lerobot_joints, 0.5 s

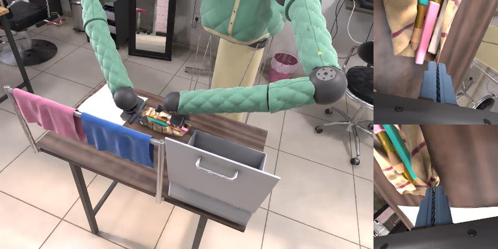R joints 79 24 -109 86 101 -84 -33, 699 -55 814, -45 -13 -89, 89 4 -45, 2. L joints 76 39 -108 104 105 -75 -15, 588 112 833, -52 -10 -85, -81 -23 53, 2. Torso joints 781. Camera 1330 587 1653, -62 -38 -69, -60 80 10
{"right_j1.pos": 78.6, "right_j2.pos": 23.8, "right_j3.pos": -109.4, "right_j4.pos": 86.3, "right_j5.pos": 100.7, "right_j6.pos": -84.4, "right_j7.pos": -33.2, "right_grip.pos": 2, "left_j1.pos": 76.5, "left_j2.pos": 38.6, "left_j3.pos": -107.6, "left_j4.pos": 104.0, "left_j5.pos": 104.7, "left_j6.pos": -75.3, "left_j7.pos": -14.7, "left_grip.pos": 2, "t1.pos": 780.7}

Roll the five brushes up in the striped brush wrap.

{"right_j1.pos": 78.7, "right_j2.pos": 23.8, "right_j3.pos": -109.4, "right_j4.pos": 86.4, "right_j5.pos": 100.7, "right_j6.pos": -84.4, "right_j7.pos": -33.2, "right_grip.pos": 4, "left_j1.pos": 75.8, "left_j2.pos": 36.3, "left_j3.pos": -108.7, "left_j4.pos": 100.7, "left_j5.pos": 103.7, "left_j6.pos": -77.5, "left_j7.pos": -15.5, "left_grip.pos": 4, "t1.pos": 780.7}
